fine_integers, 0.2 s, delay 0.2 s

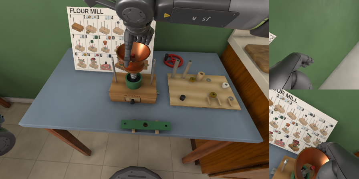R 503 41 1023, 0 14 -99, 98 -18 -3, 96, tips 15 -16 121, 21 112 120, 4 107 125, -12 106 122, -28 104 103. L 309 441 1122, 0 0 100, -97 -26 0, 96, tips 15 11 123, 21 -104 125, 4 -105 125, -12 -105 122, -28 -103 103. Base. Head 4 45. Camera 133 7 1291, 61 4 -79, 6 -100 -1
50292,4128,102322,-23346,-19358,-1303,9600,1543,-1579,12123,2108,11186,12015,411,10690,12464,-1211,10555,12153,-2834,10361,10261,30910,44139,112173,0,20,18342,9600,1503,1077,12347,2060,-10384,12458,359,-10464,12475,-1211,-10503,12168,-2812,-10313,10296,0,0,0,618,7845

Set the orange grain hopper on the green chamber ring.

50316,4076,97721,-23353,-19363,-1300,9536,1301,-619,12329,2046,10281,12320,396,10070,12617,-1164,10245,12249,-2819,10387,10306,30888,44137,112186,-12,14,18343,9600,1534,1060,12352,2094,-10416,12427,361,-10522,12497,-1206,-10498,12172,-2800,-10295,10365,1,-13,1,620,7847
